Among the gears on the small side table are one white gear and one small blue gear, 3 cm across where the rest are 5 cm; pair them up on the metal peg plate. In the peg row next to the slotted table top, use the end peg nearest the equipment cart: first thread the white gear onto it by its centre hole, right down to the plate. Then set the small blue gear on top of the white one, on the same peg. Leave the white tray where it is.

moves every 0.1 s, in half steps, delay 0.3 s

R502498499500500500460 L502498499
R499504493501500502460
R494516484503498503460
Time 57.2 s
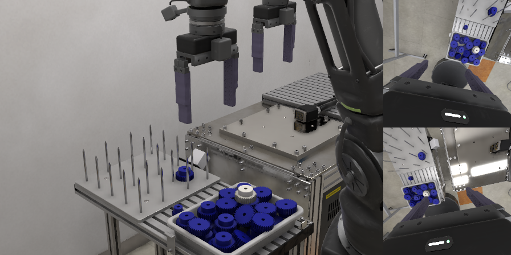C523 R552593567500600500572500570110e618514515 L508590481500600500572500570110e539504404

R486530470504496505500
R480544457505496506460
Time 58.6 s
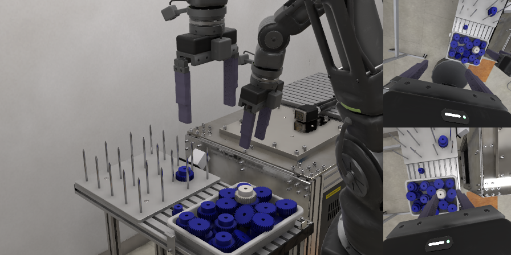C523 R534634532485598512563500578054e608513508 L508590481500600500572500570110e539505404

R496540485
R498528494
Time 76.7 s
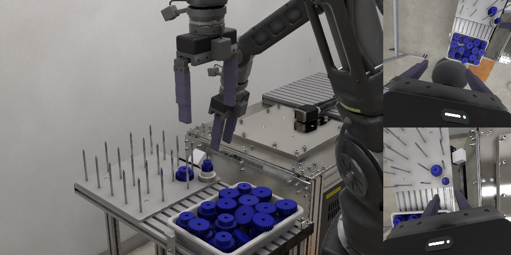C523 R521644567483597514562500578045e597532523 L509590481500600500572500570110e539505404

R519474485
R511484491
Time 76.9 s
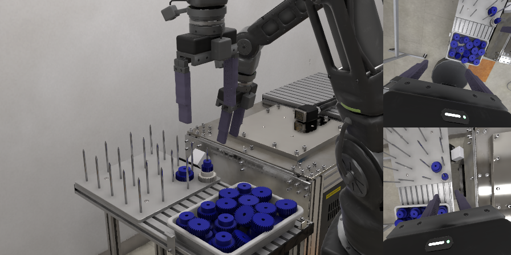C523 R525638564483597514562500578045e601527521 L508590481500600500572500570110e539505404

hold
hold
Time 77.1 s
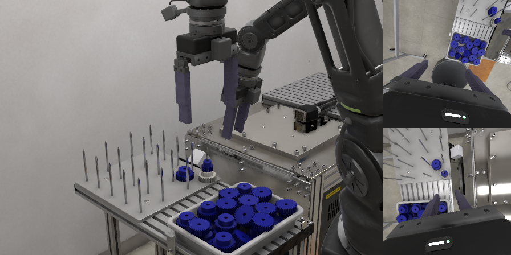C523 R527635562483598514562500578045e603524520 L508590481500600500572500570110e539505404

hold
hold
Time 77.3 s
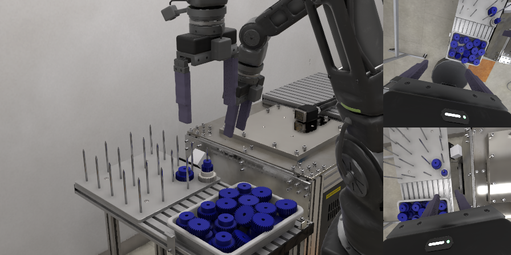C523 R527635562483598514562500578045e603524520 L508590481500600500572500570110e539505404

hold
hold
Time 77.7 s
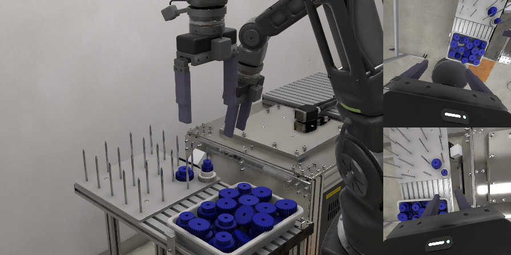C523 R527635562483598514562500578045e603524520 L508590481500600500572500570110e540505404

hold
hold
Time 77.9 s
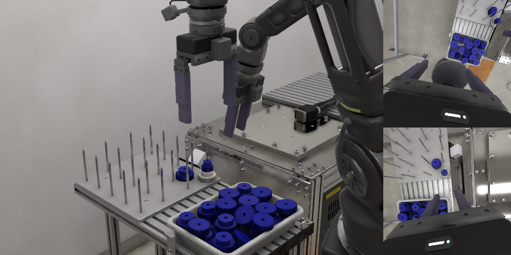C523 R527635562483598514562500578045e603524520 L508590481500600500572500570110e540505404

hold
hold
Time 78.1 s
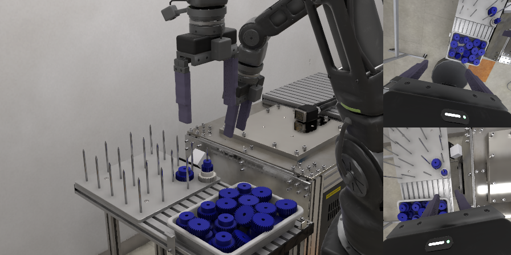C523 R527635562483598514562500578045e603524520 L508590481500600500572500570110e540505404

hold
hold
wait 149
done
